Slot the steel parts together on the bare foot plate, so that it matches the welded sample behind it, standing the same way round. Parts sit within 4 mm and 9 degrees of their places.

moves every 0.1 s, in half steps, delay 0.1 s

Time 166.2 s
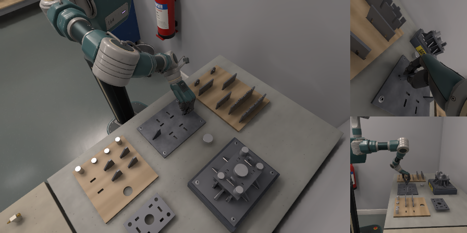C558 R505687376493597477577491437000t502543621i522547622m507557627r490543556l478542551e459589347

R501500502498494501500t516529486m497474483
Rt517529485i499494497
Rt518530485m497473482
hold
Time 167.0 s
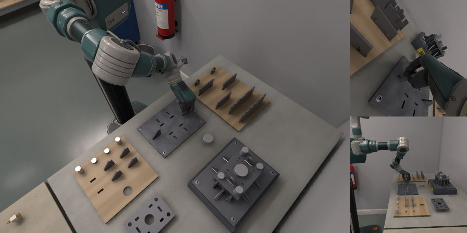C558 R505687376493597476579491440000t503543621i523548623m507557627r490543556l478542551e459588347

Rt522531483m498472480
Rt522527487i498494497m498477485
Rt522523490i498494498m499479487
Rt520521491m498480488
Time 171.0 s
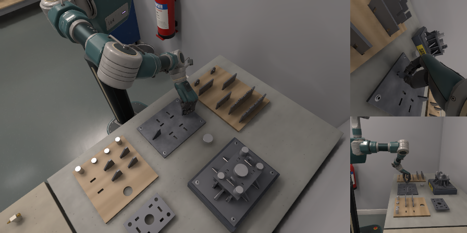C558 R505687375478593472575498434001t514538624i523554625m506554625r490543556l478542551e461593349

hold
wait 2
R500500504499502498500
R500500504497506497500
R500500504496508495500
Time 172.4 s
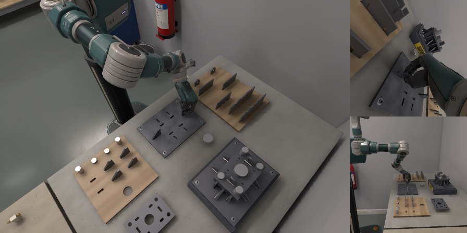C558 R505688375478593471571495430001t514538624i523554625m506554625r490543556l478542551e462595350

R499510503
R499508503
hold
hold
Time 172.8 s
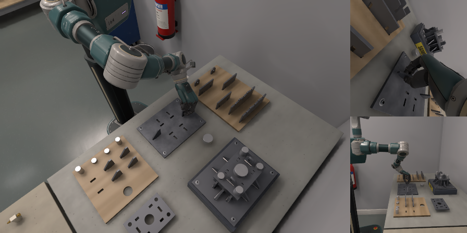C558 R505690375478593471571495430001t514538624i523554625m506554625r490543556l478542551e463596351

hold
R499502503t499509497i500497499m499495498
R499500503t501500500i500500501m500499500
R499498503t500499500i500501500m500501500
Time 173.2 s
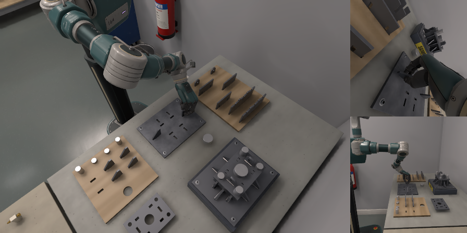C558 R505690375478593471571495430002t514538624i524554625m506554626r490543556l478542551e463596351

R498496501t500499500i500502500m500502500
R499488503t500499499i500502499m500502499
R501474504t500498500i500503500m500503500
R511456507501500497500t500492500i500508500m500509500r500499504l500499503
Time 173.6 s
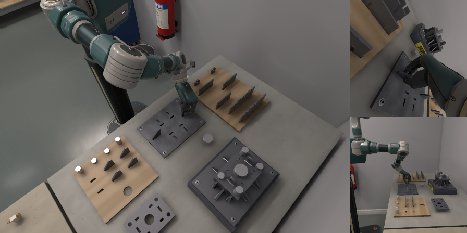C558 R505688375478593471571495430006t515535624i524557625m506556625r490543556l478542551e462595350

R529442508504500494500t500491500i500509500m500510500
R565444514509500490500i500507500r500497504l501498506
R600454520515500484500i500504500r500499505l500499503
R619466526518500480500r500499505l500500503
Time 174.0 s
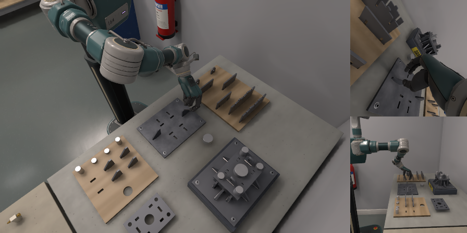C558 R514678377483595475571494430024t514527624i524566625m506566625r490540561l478540556e463589351

R621472527518500480500r500500504l500500502
R621476527518502480500
R621480527517500478500l501500501
R621486527517500478500r500500501l501500501
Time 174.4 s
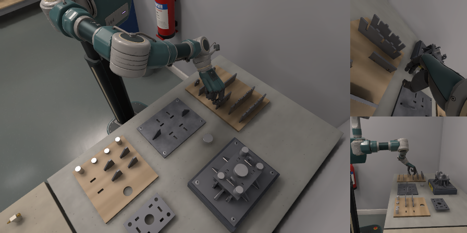C558 R540673382495599487569494428026t515526624i524567625m506567625r490540565l478540558e469591357

R619492526517500478500
R605498522516502479500l500499501
R584504519513500482500
R557510515508500488500
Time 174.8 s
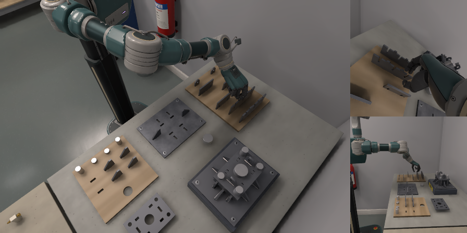C558 R563672387509600498568493427026t515526624i524567625m506567625r490540566l478539559e475597366

R533512509505500492500
R513510506
hold
hold
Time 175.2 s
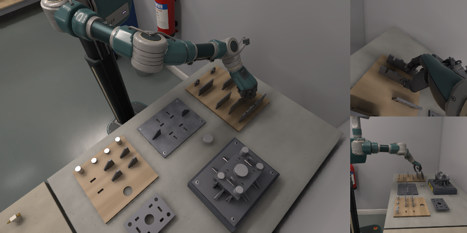C558 R570673388513599502568493427026t515526624i524567625m506567625r490540566l478539559e476599369

hold
hold
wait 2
R501512502t500504500i500496500m500495500
R503526501
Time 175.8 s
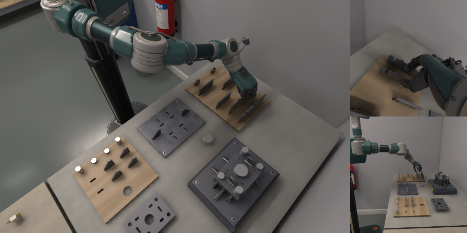C558 R570674388514599502568492427024t515527624i524566625m506566625r490540566l478539559e476600369

R501544504t500504500i500496500m500495500
R499552503t500504500i500496500m500495500
R499546503i500496500m500495500
R499532503t500504500i500495500m500495500
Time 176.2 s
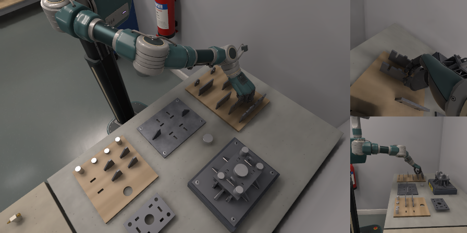C558 R570683388513599502568492427012t515532624i524561625m506559625r490540566l478539559e477606371

R499516503t500504500i500495500m500495500
Rt500504500i500495500m500495500
Rt500504500i500495500m500495500
Rt500504500i500495500m500499499
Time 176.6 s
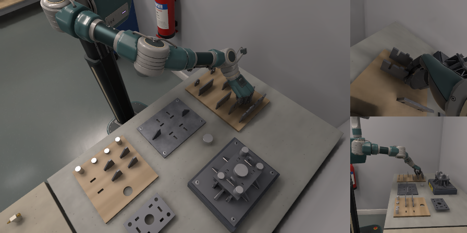C558 R571685388514599502568492427003t515536624i524555626m506554626r490540565l478539559e477607372

R497506503500500500500t501505499i499498499m500496498
Rt502516494i498493497m499491495r500500499l501500498
Rt503526488i497488494m499486492r500500497
R497502503t503528487i497487494m498486492l501501497
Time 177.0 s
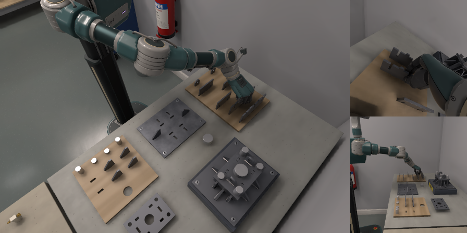C558 R571685388513599501568492427001t515537624i524553625m507553625r490540564l479539558e477607372

R498494501r500500497
R498482501t503527487i497489495r500500497l501501498
R496466501500502500500l500500498
R492448501500508500500r500501497l500500498
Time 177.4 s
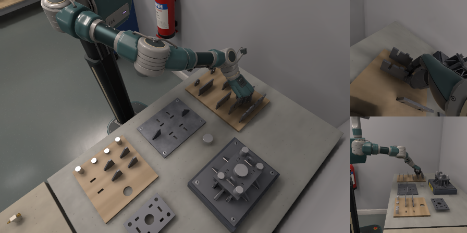C558 R570683388513599501568492427000t515538624i523553625m509552625r490540560l479540555e477605371

R479438495500522500500
R465436487500540500500r500501497l500501498
R451446482500556500500
R443460479500568500500
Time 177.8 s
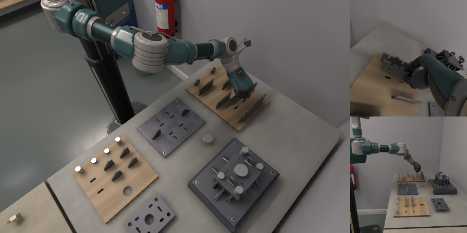C558 R564672386514599498548492413000t515538624i523553625m509553625r490541557l478541552e477599369

R440474478498572501500m496486492r500501499l500501498
R438482478499574503500
R438488478501574502500
R438492477501574502500
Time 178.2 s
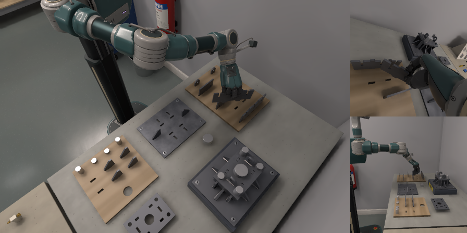C558 R552668381512599492500492400000t515538624i523553625m507553625r490542556l478542551e477598371

R437496475499574503500
R438498477499574503500
R436502479501574502500e501508504
R436504479501574502500e503494503
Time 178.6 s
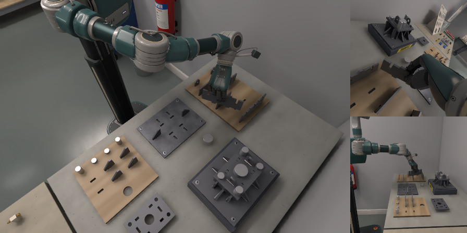C558 R540668375506599488452492413000t515539624i523553625m507553625r490542556l478542551e477601371

R438504477499574503500e503478503
R440504476499574503500e496482495
R440506476500574500500e492492484
R438508477500574500500e486498475
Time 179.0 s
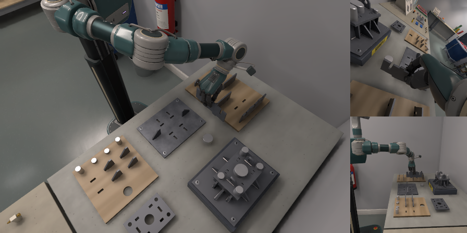C558 R528670370499599486415492447000t515539624i523553625m507553625r490542556l478542551e476598369

R437510475501574502500e482506468
R440510476501574502500e472512461
R439512474501574502500
R437514475500574500500
